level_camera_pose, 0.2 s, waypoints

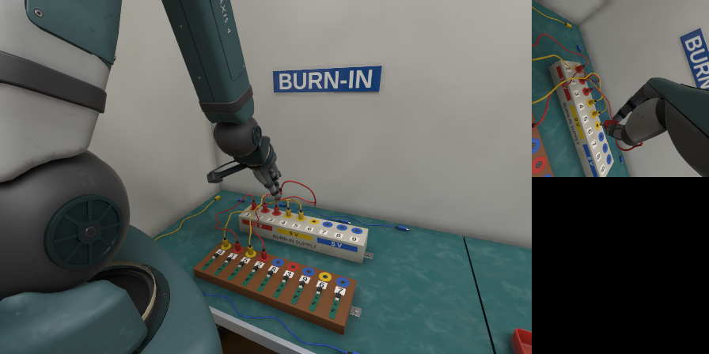R 12 280 569, 36 92 14, 3 -16 99, 1, tips 17 34 124, 16 55 125, 7 45 63. Base. Camera 508, -2 39 92, 100 6 0
R503570392536592514503484599001t500500500i500500500m500500500 B500500500

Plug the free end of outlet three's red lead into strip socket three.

R508577384541591502500497600000t501521492i504478490
